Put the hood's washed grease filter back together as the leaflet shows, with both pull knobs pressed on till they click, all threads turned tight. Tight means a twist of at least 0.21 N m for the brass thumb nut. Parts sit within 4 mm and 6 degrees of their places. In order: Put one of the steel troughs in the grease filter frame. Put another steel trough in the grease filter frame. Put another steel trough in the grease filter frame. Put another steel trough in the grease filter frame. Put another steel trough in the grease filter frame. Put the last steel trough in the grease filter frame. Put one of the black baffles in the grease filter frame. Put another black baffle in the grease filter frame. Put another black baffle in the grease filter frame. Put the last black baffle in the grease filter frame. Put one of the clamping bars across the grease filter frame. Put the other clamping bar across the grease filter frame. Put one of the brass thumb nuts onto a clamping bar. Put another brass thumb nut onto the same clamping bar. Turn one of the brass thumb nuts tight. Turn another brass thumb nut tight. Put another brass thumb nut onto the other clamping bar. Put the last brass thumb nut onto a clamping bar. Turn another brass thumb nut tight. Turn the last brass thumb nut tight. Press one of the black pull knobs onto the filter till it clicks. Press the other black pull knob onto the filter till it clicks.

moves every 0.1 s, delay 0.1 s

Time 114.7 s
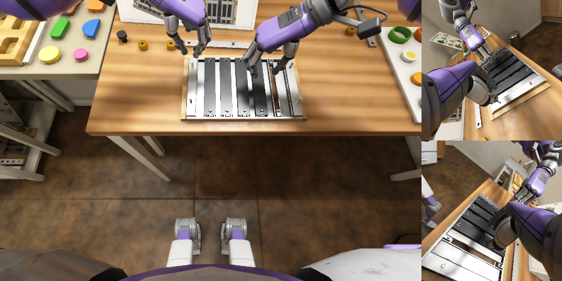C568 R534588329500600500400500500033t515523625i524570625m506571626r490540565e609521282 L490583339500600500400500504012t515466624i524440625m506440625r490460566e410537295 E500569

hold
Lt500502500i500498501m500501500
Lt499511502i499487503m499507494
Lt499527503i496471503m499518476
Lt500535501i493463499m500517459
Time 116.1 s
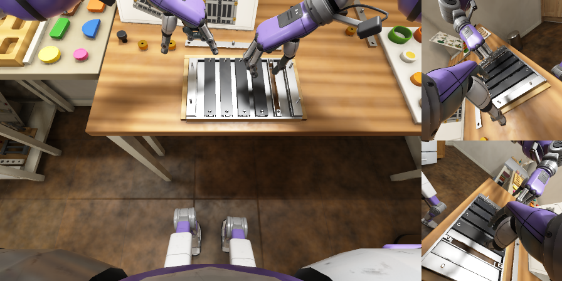C568 R534588329500600500400500500033t515523625i524570625m506571626r490540566e609521283 L490583339500600500400500504072t515513623i515394623m506456575r490460566e410537295 E500569

B535480500
B545475501
B548473501
B549473501
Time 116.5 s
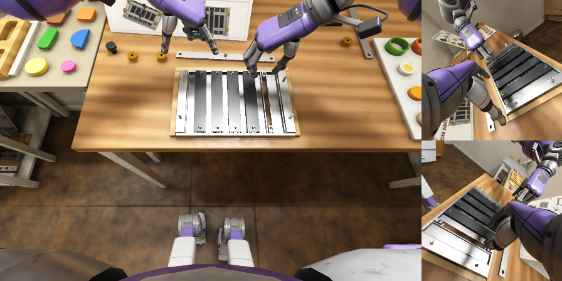C568 R534588329500600500400500500033t515523625i524570625m506571626r490540566e608521282 L490583339500600500400500504072t515512623i515394623m506456575r490460566e410537295 E500569

B543476500
B535481500
B522487500
B509495500
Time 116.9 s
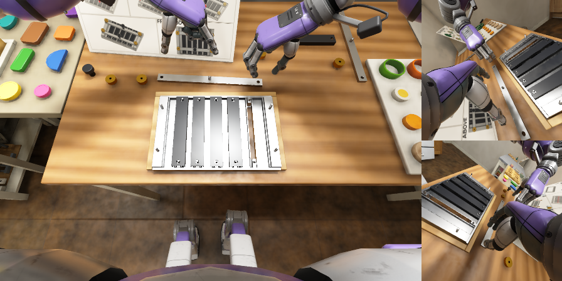C569 R534588329500600500400500500033t515523625i524570625m506571626r490540566e608521282 L490583339500600500400500504072t515512623i515394623m506456575r490460566e410537294 E500569

hold
hold
hold
hold
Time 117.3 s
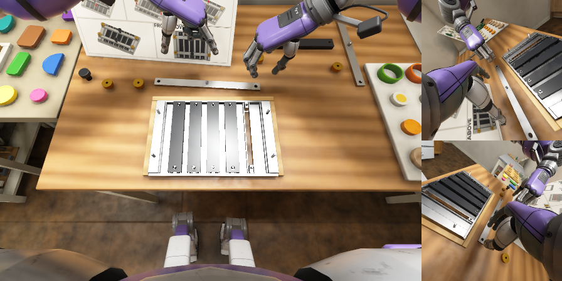C568 R534587329500600500400500500033t515523625i524570625m506571626r490540566e609521283 L490582339501600500400501504072t515512623i515394623m506456575r490460566e411537296 E500569

R501501501
hold
hold
hold
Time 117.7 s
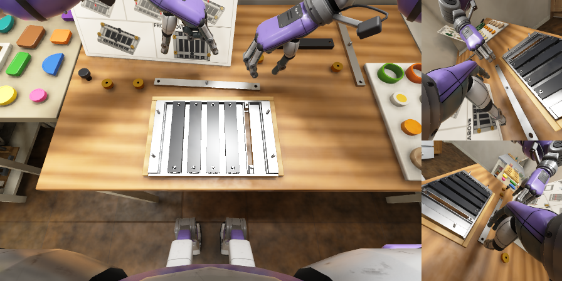C568 R534588329500600500400500500033t515523625i524570625m506571626r490540566e609521282 L490583339500600500400500504072t515512623i515394623m506456575r490460566e410537295 E500569

hold
hold
hold
hold
R501496501500501500500t500498500i500503500m500503500 L500500500500502500500t500495501i500511502
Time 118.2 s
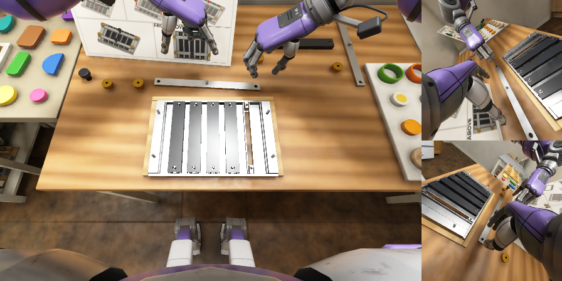C568 R534588329500600500400500500033t515523625i524570625m506571626r490540566e609521282 L490583339500600500400500504072t515512623i515394623m506456575r490460566e410537295 E500569

R503493503500503500500 L501500499500506500500t500490501i500517500
R507493508500509500500 L502500498500511500500t500488501i500516496
R513496514500516500500 L503500498500515500500t500489499i500513489
R518499520500522500500 L504500497500520500500t500489494i501512484
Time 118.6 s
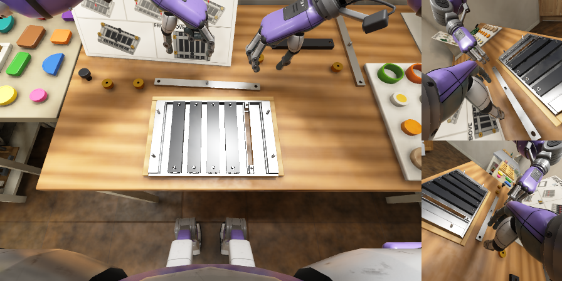C568 R536585331500600500401500510037t515521625i524573625m506573626r490540566e610520281 L490583339501600500401501516052t515501624i516413622m506456575r490460566e412538296 E500569

R521500524500527500500 L505500496500525500500t500487486i501511488
R523500525500529500500e506492492 L504500496500527500500t500489484i501510494
R524499526501530500500e504490494 L504500497500528501500t501491488i501508499
R524499526501530500500 L504500497500529501500t501489495
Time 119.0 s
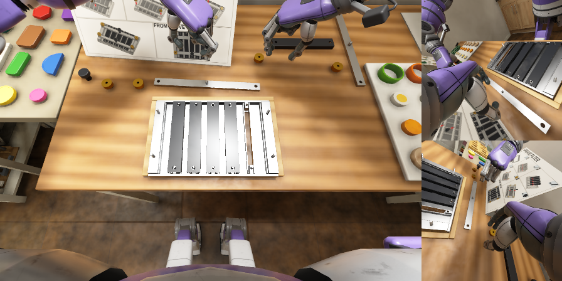C568 R545585341500600499413501548038t515521625i524573625m506574626r490540566e612518277 L492582337501600500414501551029t516486610i517427608m506456575r490460566e420538300 E500569

R524500527501530500500 L505499496500529500500t500497500i500502499e527493511
R523501526500529500500 L505501496500528500500t500496499i501506498m500500498r500500499
R522500526500529500500 L505500496500528501500i500501500m500500499r500501500
R523500526500530499500 L504500496500528501500t501497499r500500501
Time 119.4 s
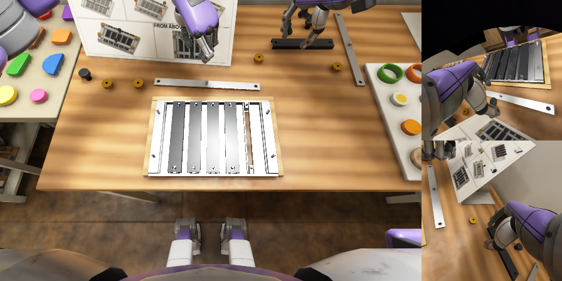C568 R556585353499600499442500582038t515521625i524573625m506574626r490540566e613515277 L494583335501600500444501583019t516479607i518434607m506456573r490460566e432537305 E500569

R524500526501530499500 L504500496500529500500t500499499i499499500m500500501r500500501
R522503525501529499500 L505500496500528500500t500496499i500504498m500500499r500499498e524488506
R520507523500526500500e490500512 L505500496501526501500t499500500i500499500m500500501r500500499e521481506
R516513518500520500500 L503501497501523501500t500497500i500502500m500500499r500500499e518483504
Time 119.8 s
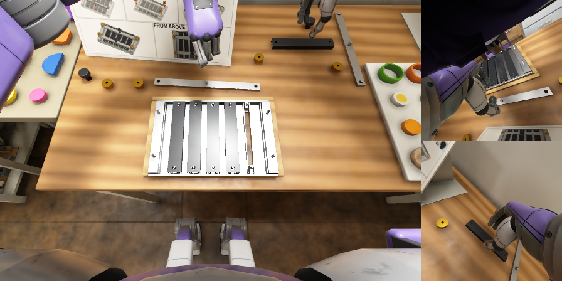C568 R566586364500600500483500599038t515521625i524573625m506574626r490540566e610515280 L496582334500600500483500599015t517475606i518434606m506456573r490459565e443534308 E500569

R511518512501514499500 L502503498500517500500t500500501i499497501m500500501r500500501e514488502
R505518506500507499500 L502505498500510500500r500500501
R501512502500503499500 L501506499500505500500e505497501
R500507500 L500505499i500499500
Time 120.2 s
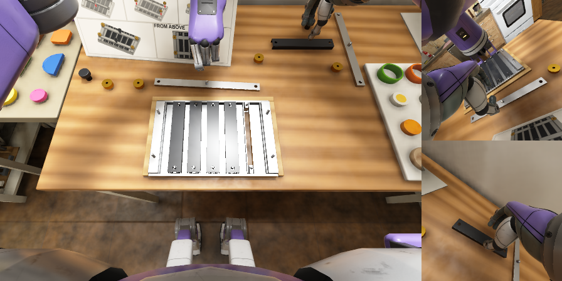C568 R570593369500600500501500600038t515521625i524573625m506574626r490540566e607517284 L497584333500600500506500600016t517475606i517432607m506456574r490460566e449529309 E500569

L500501500
hold
hold
R500505500500499500500
R500511500
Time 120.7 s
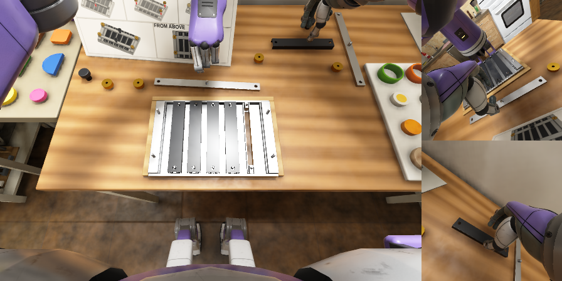C568 R570594369500600500501500600038t515521625i524573625m506574626r490540566e607518285 L497585333500600500507500600016t517475607i517431607m506456574r490460566e450528309 E500569

R501516500
R500518500
R500515500
R500509500
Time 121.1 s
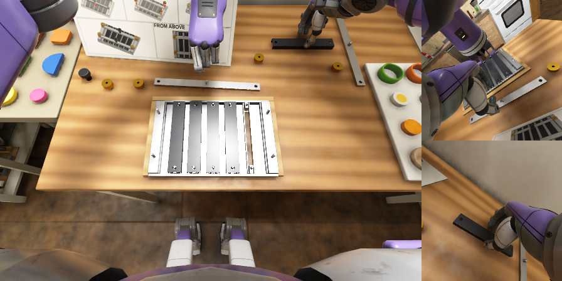C568 R570600369500600500500500600038t515521625i524573625m506574626r490540566e606521286 L497585333500600500506500600016t517475607i517431607m506456574r490460566e450528309 E500569

hold
hold
hold
R500500500t500506500i500495500m500494500 L500503500
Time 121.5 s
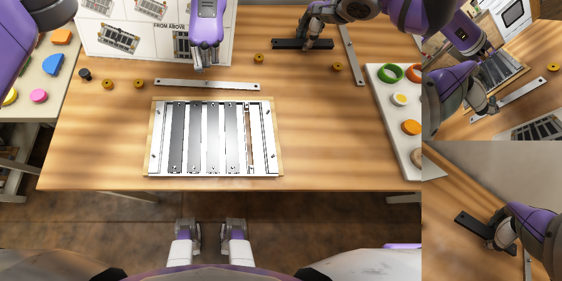C568 R570602369500600500500500600038t515521625i524573625m506574626r490540566e605522286 L497585333500600500506500600016t517475607i517431607m506456574r490460566e450528309 E500569

L500506500
Rt500506500i500495500m500494500 L500511500
Rt500505500i500495500m500494500 L500515500
Rt500501500i499499500m500498500 L500517500
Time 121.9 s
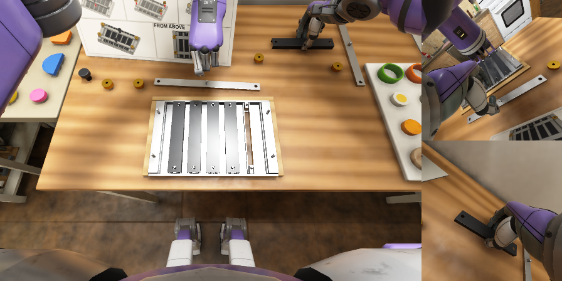C568 R570602369500600500500500600028t515526625i524569626m506568626r490540566e605522286 L497589333500600500506500600016t517475607i517431607m506456574r490460566e450530309 E500569

Rt501509498i499496499m500496498r500500499 L500516500
Rt502518495i499493498m499493497r500500497 L500512500
Rt502523492i499490497m499490495 L500508500
Rt502522493r500500497 L500504500
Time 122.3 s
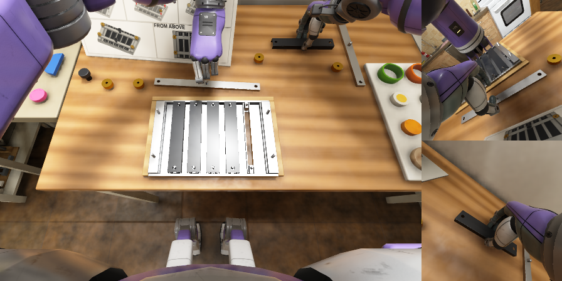C568 R570602369500600500500500600025t515527625i524567625m506567626r490540564e605522286 L497595333500600500506500600016t517475607i517431607m506456574r490460566e451533309 E500569

Rt502522493i498488497m500488496r500500497
R500497500
R500494500r500500497
R500490500
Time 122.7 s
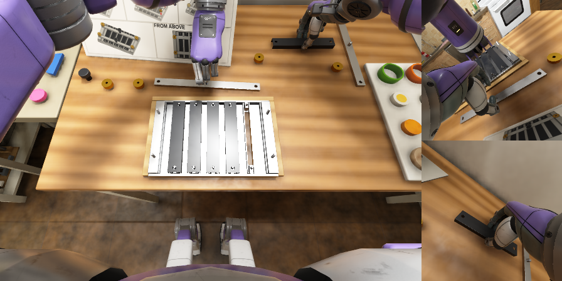C568 R570602369500600500500500600025t515528624i523567626m507567626r490540561e606522286 L497595333500600500506500600016t517475607i517431607m506456574r490460566e451534309 E500569

R499485500r500501497
R498478497500498501500e505487494
R496473494500496501500
R492473486500492500500r500501498
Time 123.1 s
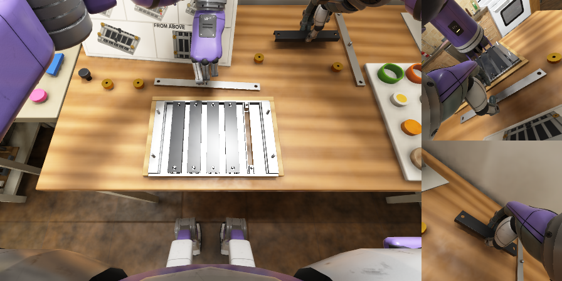C568 R569594368500600500498500600025t515528624i523567626m507567626r490541558e607519284 L497595333500600500506500600016t517475607i517431607m506456574r490460566e451534309 E500569

R487478478500487500500
R482484470500482500500
R478490464499478500500
R475494459499475500500e512496482
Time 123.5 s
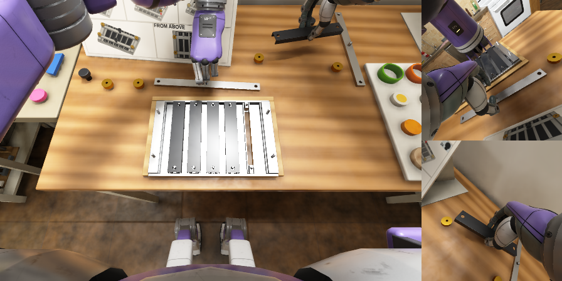C568 R563585357500600501476499597025t515528624i523567626m507567626r490542556e612515278 L497595333500600500506500600016t517475607i517431607m506456574r490460566e451534309 E500569

R473498456500474500500e510498484
R472500455500473500500e510499484
R472501455499473500500e508501487
R472501455499473500500e505500491
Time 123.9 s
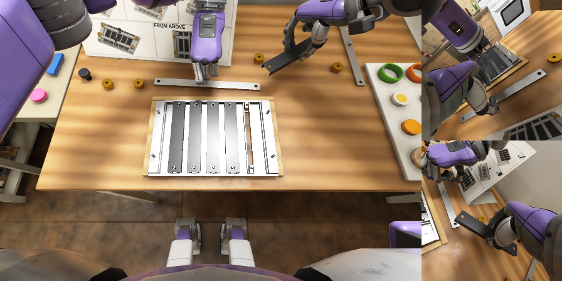C568 R551584338500600501441499580025t515528624i523567626m507567626r490542556e617514270 L497595333500600500506500600016t517475607i517431607m506456574r490460566e451534309 E500569

R472502455499473500500e503500495
R472501455499473501500
R473500455499473500500
R473500456499473500500t501522493i499489497r500501500
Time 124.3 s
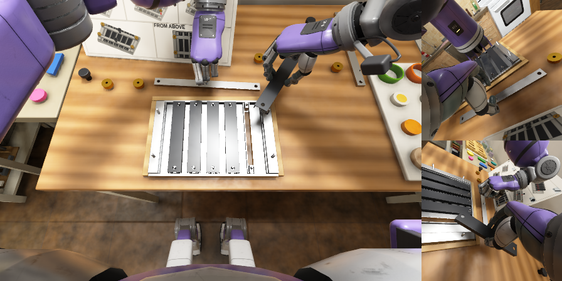C568 R539584318500600501413500550025t515528624i523567626m507567626r490542556e619514267 L497595333500600500506500600016t517475607i517431607m506456574r490460566e451534309 E500569

R472503456499473500500
R474507460499475500500e493500514
R479512466499480500500e491499516
R485518475499485500500
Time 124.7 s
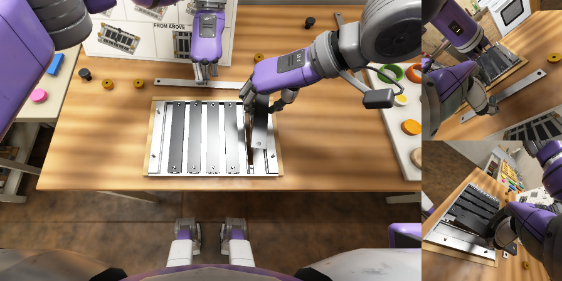C568 R528586300501600501401501514025t514528624i524567626m507567626r490543556e617515271 L497595333500600500506500600016t517475607i517431607m506456574r490460566e451534309 E500569

R490522483499490501500
R495519491499495501500
R498513496500498500500
R499506499
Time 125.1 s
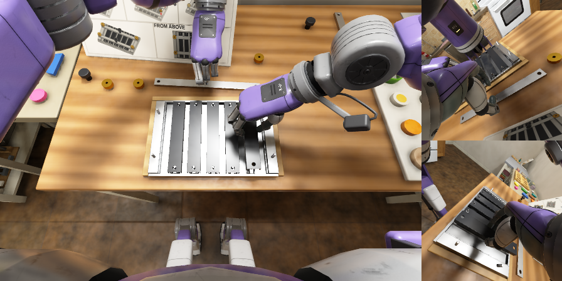C568 R524594294500600500400500501025t514528624i524567626m507567626r490543556e613517276 L497595333500600500506500600016t517475607i517431607m506456574r490460566e451534309 E500569

hold
R500500500
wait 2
R501502500 L501504500
R502503499500501500500 L501509501
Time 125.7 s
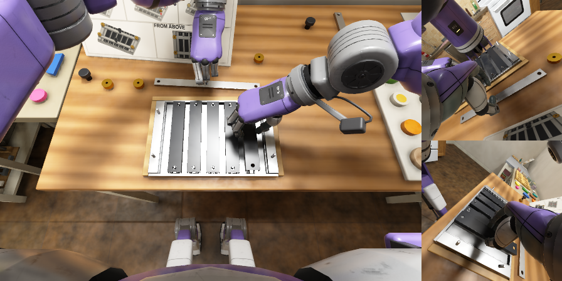C568 R524595294500600500400500501025t514528624i524567626m507567626r490543556e613518277 L497595333500600500506500600016t517475607i517431607m506456574r490460566e451534309 E500569

R502506499e503507497 L501517501
R501507500e501512498 L501523500
R500507501e500508500 L501523500
R500505500 L500518500501500500500
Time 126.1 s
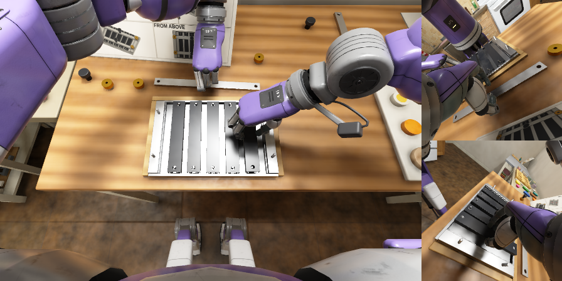C568 R524598293500600500400500502025t514528624i524567626m507567626r490543556e614521276 L497603333500600499506501600016t517475607i517431607m506456574r490460566e453538308 E500569

R500504500 L500513500
L500508500
R500501500
L500504500
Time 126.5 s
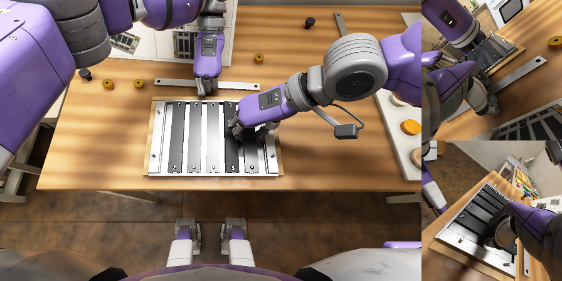C568 R524600294500600500400500501025t514528624i524567626m507567626r490543556e613522277 L497608333500600500506500600016t517475607i517433607m506456573r490460566e455541308 E500569

Li499498501
Lm500501502
Rt502516496i499492498m499491497 Lt501497500i500501501
Rt501505499i500497499m500497499 Lt501495500i500504501m500500502
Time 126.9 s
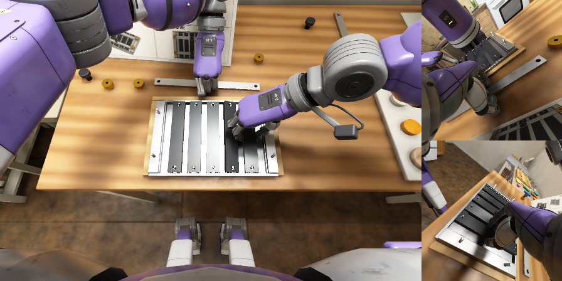C568 R524600294500600500400500501025t514528624i524567626m507567626r490543556e613522277 L497608333500600500507500600015t517475607i517433607m506456573r490460566e455541308 E500569

Rt500499500i500501500m500501500
Rt500499500i500502500 Lt500496500i500505500
Rt500499500i500502500m500502500 Li500501500
Rt500499500i500502500m500503500 Lt500499498i501504498m500500501r500500499
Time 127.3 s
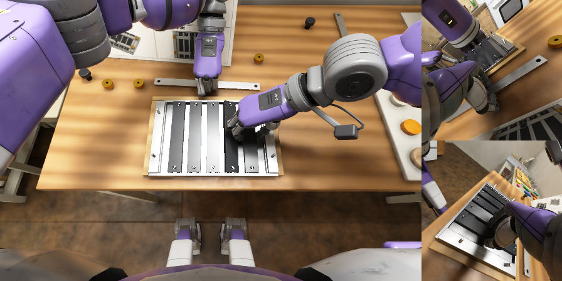C568 R524600294500600500400500502029t514525625i524569626m507568626r490543556e613522277 L497608333500600500507500600009t517470607i518436608m506456572r490460566e455541308 E500569

Rt500498500i500503500m500504500 Lt501494496i502508495m500500499r500500497
Ri500502500 Lt501490495i502512494m500500497
Rm500503500 Lm500500497r500500497
Rm500503500 Lt501488496i502513495m500500497r500500497
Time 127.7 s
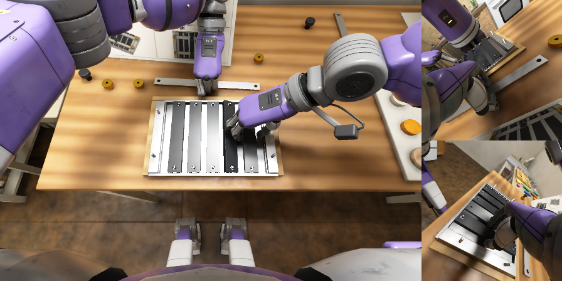C568 R524600294500600500400500502033t514523625i524571626m507571626r490543556e613522276 L497608333500600500507499600009t517470606i518437607m506456570r490460563e455541308 E500569

Lm500500497
R501500501 Lt501489495m500500497r500500497
Lm500500497
R501499501 Lm500500497r500499497
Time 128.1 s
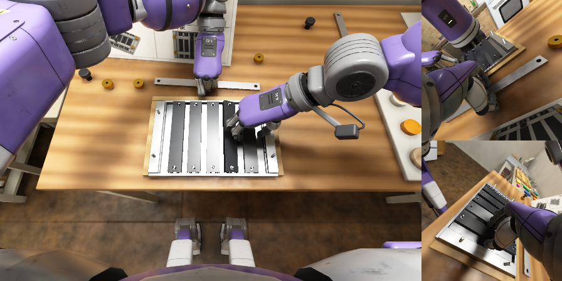C568 R525600294500600500400500502034t514523625i524571626m507572625r490543556e614522276 L497608333500600500507500600008t517470606i518437608m506456566r490459560e455541308 E500569

R501499500
R501498500m500502501
R500498500 Lm500499499r500499498
R500498501
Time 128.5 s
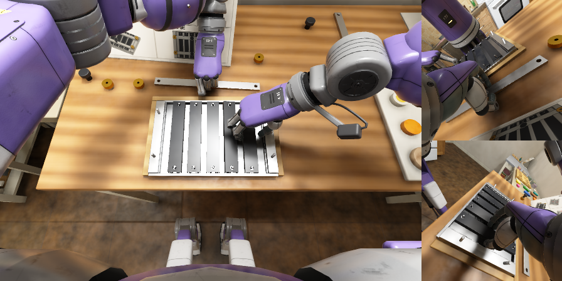C568 R525599294500600500400500501034t514523625i524571626m507573626r490543556e614522276 L497608333500600500507500600008t517470606i518437608m506456563r490459557e455541308 E500569

R500497501
R500496501m501501501 L500501500
R500494500m500499500r500499503 L500500500
R500492500m500497499r500498506 L500498500
